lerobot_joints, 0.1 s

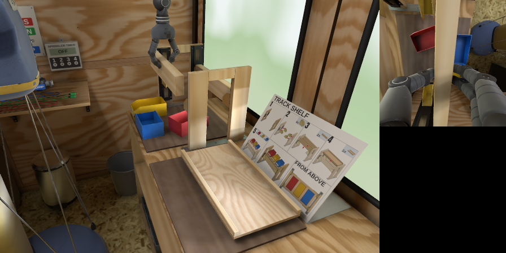R joints 107 16 -112 106 -68 11 9, 703 42 336, 0 2 -100, -98 18 0, 31, tips 0 -26 176, 15 27 178, -15 28 178. Torso joints 867. Base. Camera 172 -1077 661, 45 75 -48, 86 -51 0
{"j1.pos": 106.7, "j2.pos": 16.0, "j3.pos": -112.0, "j4.pos": 105.5, "j5.pos": -68.4, "j6.pos": 10.5, "j7.pos": 9.2, "grip.pos": 21, "thumb_x.pos": 0.0, "thumb_y.pos": -26.4, "thumb_z.pos": 176.0, "index_x.pos": 15.2, "index_y.pos": 27.3, "index_z.pos": 177.8, "middle_x.pos": -15.2, "middle_y.pos": 27.6, "middle_z.pos": 178.0, "t1.pos": 866.9, "forward.pos": 0.0, "left.pos": 0.0, "turn_left.pos": 0.0}

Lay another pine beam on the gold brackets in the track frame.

{"j1.pos": 106.8, "j2.pos": 16.0, "j3.pos": -111.9, "j4.pos": 105.5, "j5.pos": -68.5, "j6.pos": 10.7, "j7.pos": 9.2, "grip.pos": 11, "thumb_x.pos": 0.0, "thumb_y.pos": 5.2, "thumb_z.pos": 161.3, "index_x.pos": 15.2, "index_y.pos": 1.5, "index_z.pos": 168.6, "middle_x.pos": -15.2, "middle_y.pos": 1.3, "middle_z.pos": 168.3, "t1.pos": 867.2, "forward.pos": 0.0, "left.pos": 0.0, "turn_left.pos": 0.0}
